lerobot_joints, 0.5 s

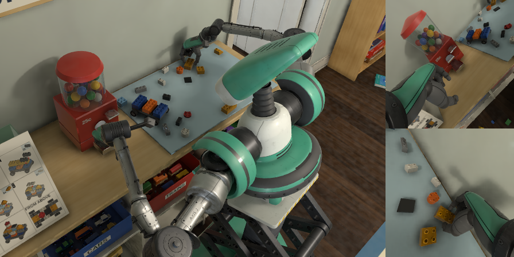R joints 112 62 -103 82 98 -47 -6, 653 -325 33, 0 0 -100, 91 41 0, 23, tips 15 21 124, 15 73 126, 6 43 74, -10 41 66, -22 39 59. L joints 99 110 -60 133 107 -69 4, 393 335 179, 0 -1 -100, -92 38 0, 29, tips 15 -17 124, 15 -77 126, 6 -44 74, -10 -40 66, -22 -39 59. Torso joints 145. Base. Camera -280 829 1140, 42 -55 -72, -75 -66 6
{"right_j1.pos": 111.9, "right_j2.pos": 61.5, "right_j3.pos": -103.3, "right_j4.pos": 82.0, "right_j5.pos": 97.9, "right_j6.pos": -46.7, "right_j7.pos": -5.7, "right_grip.pos": 24, "right_thumb_x.pos": 14.8, "right_thumb_y.pos": 20.5, "right_thumb_z.pos": 124.1, "right_index_x.pos": 15.0, "right_index_y.pos": 73.0, "right_index_z.pos": 125.5, "right_middle_x.pos": 6.1, "right_middle_y.pos": 43.4, "right_middle_z.pos": 73.9, "right_ring_x.pos": -9.8, "right_ring_y.pos": 40.7, "right_ring_z.pos": 66.2, "right_little_x.pos": -21.5, "right_little_y.pos": 39.3, "right_little_z.pos": 59.1, "left_j1.pos": 98.6, "left_j2.pos": 110.1, "left_j3.pos": -59.8, "left_j4.pos": 133.2, "left_j5.pos": 106.8, "left_j6.pos": -68.7, "left_j7.pos": 4.1, "left_grip.pos": 30, "left_thumb_x.pos": 15.1, "left_thumb_y.pos": -16.7, "left_thumb_z.pos": 124.2, "left_index_x.pos": 15.2, "left_index_y.pos": -77.2, "left_index_z.pos": 125.5, "left_middle_x.pos": 6.0, "left_middle_y.pos": -43.7, "left_middle_z.pos": 74.3, "left_ring_x.pos": -9.9, "left_ring_y.pos": -40.1, "left_ring_z.pos": 66.3, "left_little_x.pos": -21.6, "left_little_y.pos": -38.6, "left_little_z.pos": 59.3, "t1.pos": 145.5, "forward.pos": 0.0, "left.pos": 0.0, "turn_left.pos": 0.0}

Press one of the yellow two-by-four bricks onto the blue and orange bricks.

{"right_j1.pos": 111.7, "right_j2.pos": 61.6, "right_j3.pos": -103.3, "right_j4.pos": 82.0, "right_j5.pos": 97.8, "right_j6.pos": -46.5, "right_j7.pos": -5.7, "right_grip.pos": 2, "right_thumb_x.pos": 14.9, "right_thumb_y.pos": 25.7, "right_thumb_z.pos": 124.1, "right_index_x.pos": 15.0, "right_index_y.pos": 63.4, "right_index_z.pos": 125.6, "right_middle_x.pos": 6.0, "right_middle_y.pos": 43.5, "right_middle_z.pos": 74.1, "right_ring_x.pos": -9.8, "right_ring_y.pos": 40.7, "right_ring_z.pos": 65.8, "right_little_x.pos": -21.3, "right_little_y.pos": 39.3, "right_little_z.pos": 58.8, "left_j1.pos": 98.6, "left_j2.pos": 110.1, "left_j3.pos": -59.8, "left_j4.pos": 133.2, "left_j5.pos": 106.8, "left_j6.pos": -68.6, "left_j7.pos": 4.1, "left_grip.pos": 30, "left_thumb_x.pos": 15.4, "left_thumb_y.pos": -16.3, "left_thumb_z.pos": 124.9, "left_index_x.pos": 15.0, "left_index_y.pos": -76.8, "left_index_z.pos": 125.7, "left_middle_x.pos": 6.0, "left_middle_y.pos": -43.8, "left_middle_z.pos": 74.3, "left_ring_x.pos": -9.9, "left_ring_y.pos": -40.0, "left_ring_z.pos": 66.4, "left_little_x.pos": -21.3, "left_little_y.pos": -38.5, "left_little_z.pos": 59.2, "t1.pos": 145.5, "forward.pos": -0.1, "left.pos": -0.1, "turn_left.pos": 0.0}
